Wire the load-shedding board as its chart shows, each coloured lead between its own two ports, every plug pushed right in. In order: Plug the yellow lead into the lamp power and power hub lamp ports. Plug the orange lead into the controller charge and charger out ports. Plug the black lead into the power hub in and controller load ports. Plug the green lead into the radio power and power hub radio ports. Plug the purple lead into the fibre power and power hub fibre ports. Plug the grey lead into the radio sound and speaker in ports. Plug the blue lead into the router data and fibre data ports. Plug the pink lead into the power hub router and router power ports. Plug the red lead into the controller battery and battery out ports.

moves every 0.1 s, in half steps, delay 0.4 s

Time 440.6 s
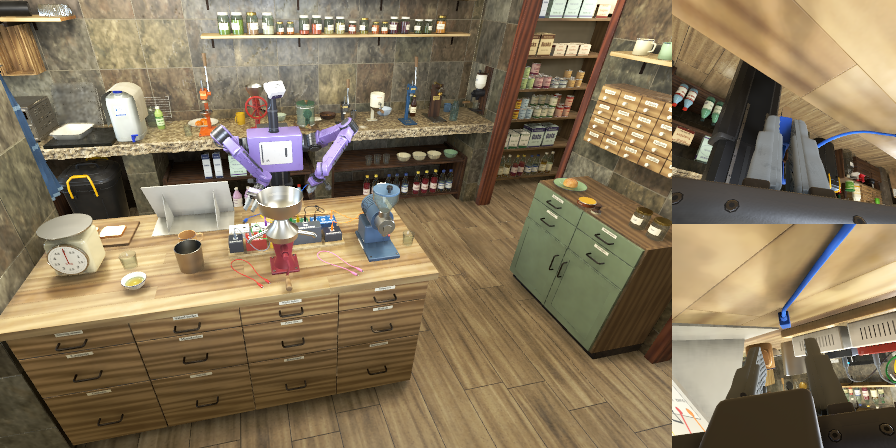C532 R380769713468555423592500461038e346673750 L464762763462584540427500431011e522677805

R492516493
R494504500
R491494503
R491490503
R490490505
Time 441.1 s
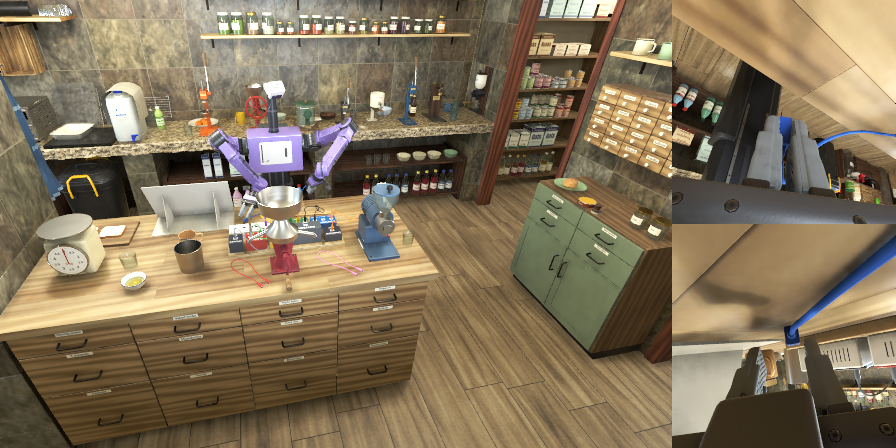C532 R374776704467554423592500460038e343678748 L464762763463584540427500431011e522677805

R490490505
R490492505
R491494503
R490496505
R490496505
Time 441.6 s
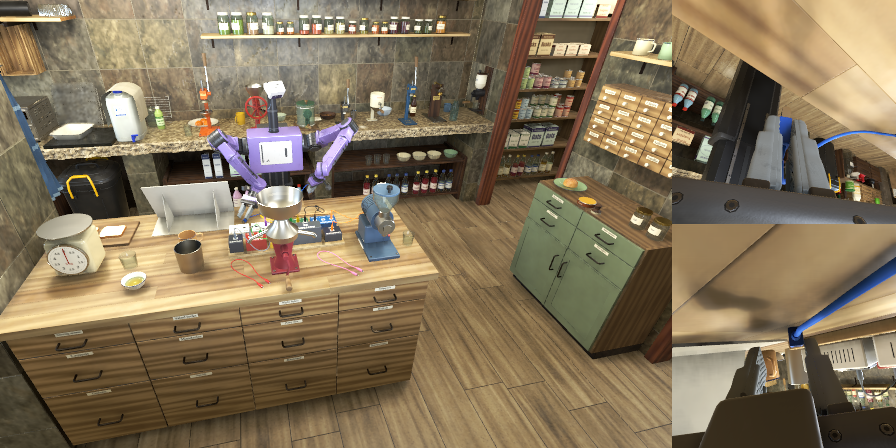C532 R373775704467554423592500461038e342677748 L464762763463584540427500431011e522677805

R494488506
R500482506
R512476516
R525476529
R534480540
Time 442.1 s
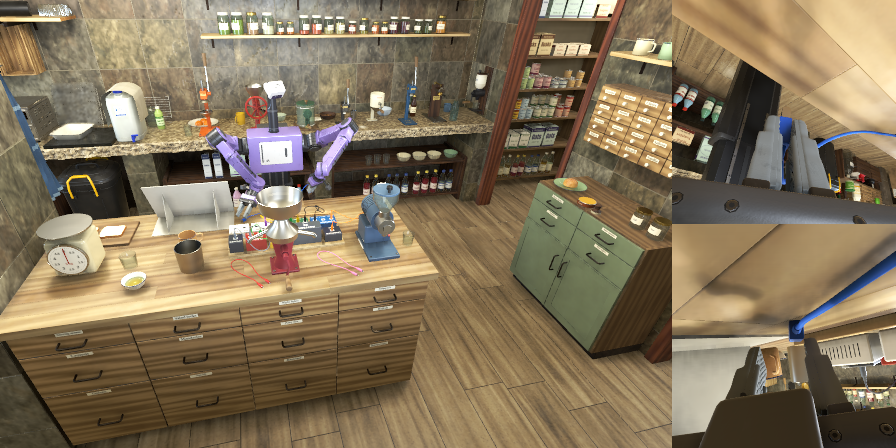C532 R371774705467554423592500461038e340676749 L464762763463584540427500431011e522677805

R537482543
R527488534
hold
hold
hold
